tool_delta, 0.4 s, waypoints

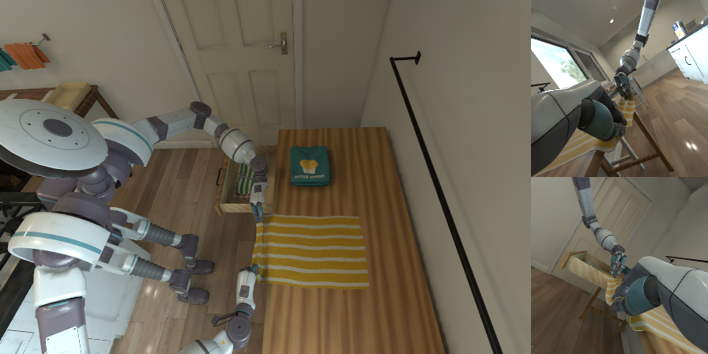R -188 1089 301, 10 81 57, 16 -58 80, 0, tips 21 51 154, 31 66 155, 5 63 156. L -160 1091 551, 2 81 -58, -2 58 81, 0, tips 19 -48 154, 30 -62 155, 6 -63 155. Base. Camera 1886, -10 81 58, 99 12 0

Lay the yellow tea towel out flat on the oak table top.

R503499504500500501500t501500499i499498499m501502499 L504500504501499499500t503497500i500496500m500498500 B500500500
